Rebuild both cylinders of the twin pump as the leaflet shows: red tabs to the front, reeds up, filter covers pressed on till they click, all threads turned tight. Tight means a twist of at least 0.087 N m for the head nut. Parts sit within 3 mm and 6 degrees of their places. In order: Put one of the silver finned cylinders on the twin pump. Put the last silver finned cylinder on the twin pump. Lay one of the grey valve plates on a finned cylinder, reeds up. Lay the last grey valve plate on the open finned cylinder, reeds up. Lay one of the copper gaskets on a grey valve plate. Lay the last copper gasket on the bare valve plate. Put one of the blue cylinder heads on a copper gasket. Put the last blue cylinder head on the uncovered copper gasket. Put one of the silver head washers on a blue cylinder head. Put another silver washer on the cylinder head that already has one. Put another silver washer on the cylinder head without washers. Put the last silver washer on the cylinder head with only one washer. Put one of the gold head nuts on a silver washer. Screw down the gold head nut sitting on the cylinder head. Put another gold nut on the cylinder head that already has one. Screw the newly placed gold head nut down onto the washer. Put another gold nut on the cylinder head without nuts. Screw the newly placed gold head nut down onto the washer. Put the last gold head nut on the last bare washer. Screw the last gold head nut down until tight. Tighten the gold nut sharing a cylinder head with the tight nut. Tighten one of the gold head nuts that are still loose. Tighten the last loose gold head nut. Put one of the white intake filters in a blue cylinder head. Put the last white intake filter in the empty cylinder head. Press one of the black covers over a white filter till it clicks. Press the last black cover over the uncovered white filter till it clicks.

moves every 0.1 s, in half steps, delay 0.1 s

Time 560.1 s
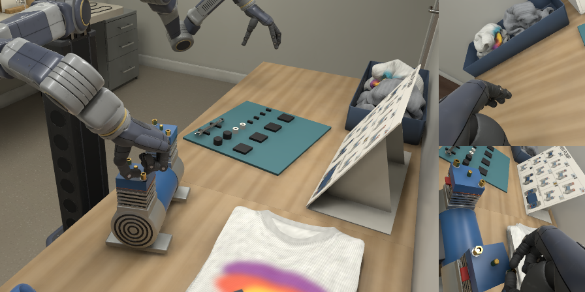C529 R471615418500600500581500559001t518535606i518557608m506544570r490541562l479540556e396570450 L543616645500600500401500516096t515512623i521394624m504394625r487393622l472396602e468620671

hold
Rt500498500
Rt499499500
hold
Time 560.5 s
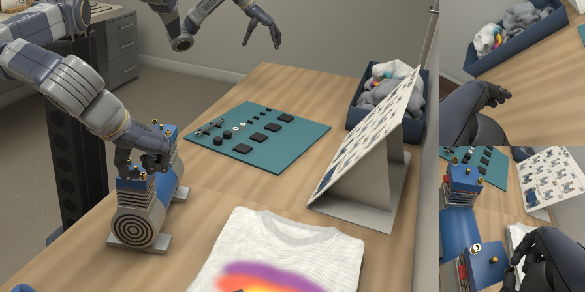C529 R471616418500600500581500559005t519533605i518561608m506544570r490541562l479540556e397570450 L543616645500600500401500516096t515512623i521394624m504394625r487393622l472396602e468620671

Rt501500500
Rt500499501i500501500m500499503r500500502l500500501
Rt499499501i499502500m500499504l500500502
Rr500500502
R498486501m500500502r500500502
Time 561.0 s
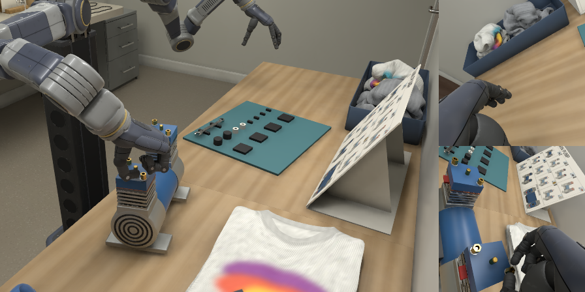C529 R471615418500600500581500559006t518532606i518562608m506543573r490541564l478540558e397570450 L543616645500600500401500516096t515512623i521394624m504394625r487393622l472396602e468620671

R499466502l500499501
R499454502r500499501
R497454503r500499501e504474501
R498466501e502476501
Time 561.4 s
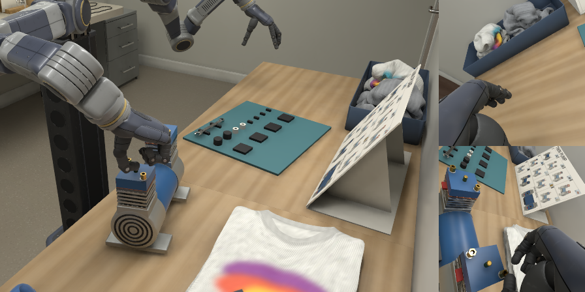C529 R472608418500600500581500559006t518532606i518563608m506543574r490541565l478539559e397566450 L543616645500600500401500516096t515512623i521394624m504394625r487393622l472396602e468620671

R498484501
hold
hold
hold
hold
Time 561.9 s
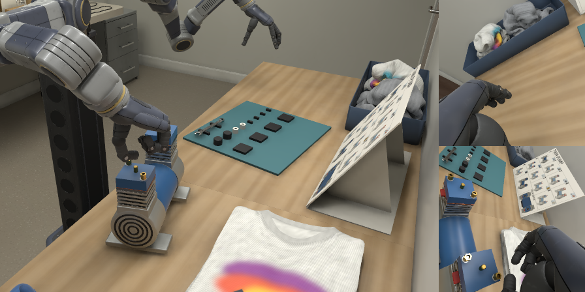C529 R471605418500600500581500559007t518532606i518563608m506543574r490540566l478539559e397564450 L543616645500600500401500516096t515512623i521394624m504394625r487393622l472396602e468620671

Rt500499501i500501502
Rt500493509i498509511
Rt501478517i497525517
Rt499465516i497534513
Rt500467508i500528505
Rt499480501
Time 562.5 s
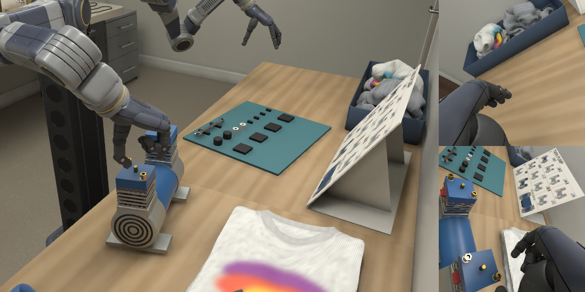C529 R471605418500600500581500559050t518504625i514594626m506543574r490540566l478539559e397564450 L543616645500600500401500516096t515512623i521394624m504394625r487393622l472396602e468620671

Rt498491498i501506499
Rt498495499i500504499
hold
hold
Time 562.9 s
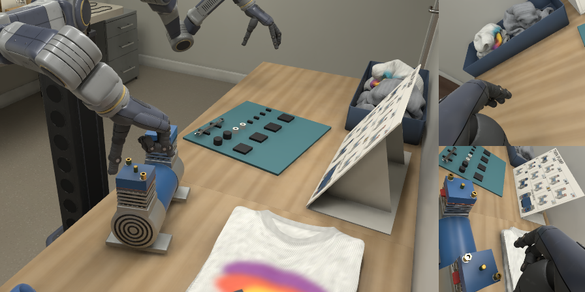C529 R471605418500600500581500559071t516488623i515604624m506543574r490540566l478539559e397564450 L543616645500600500401500516096t515512623i521394624m504394625r487393622l472396602e468620671

hold
R499492502500502500500t500510501i500492501
R499488502500504500500t500515502i500488501
R498486501500504500500t500514501i500488500
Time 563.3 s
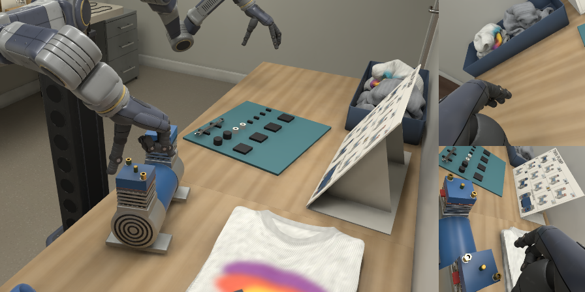C529 R472605418500600501582500558064t515492623i515598626m506543574r490540566l478539559e397564450 L543616645500600500401500516096t515512623i521394624m504394625r487393622l472396602e468620671

R498486501500506500500i500494499
R498486501i500492499
R498488501500506500500t500503498i500488500
R499492502500508500500t500510500i500488500
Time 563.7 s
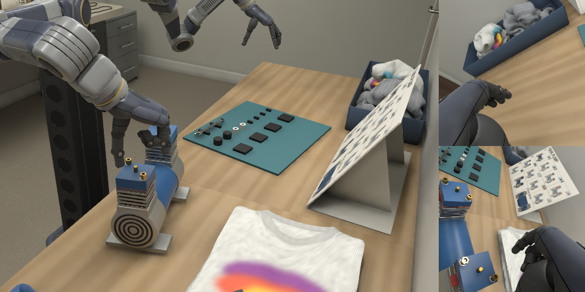C529 R471602418500600501584500555046t516504624i515586625m506543574r490540566l478539559e396563451 L543616645500600500401500516096t515512623i521394624m504394625r487393622l472396602e468620671

R499496504498510499500t500512500i500488500
R498498501498512499500t500511500i500488500
R498498501500512500500t500510500i500488500
R498498501500512500500t500509500
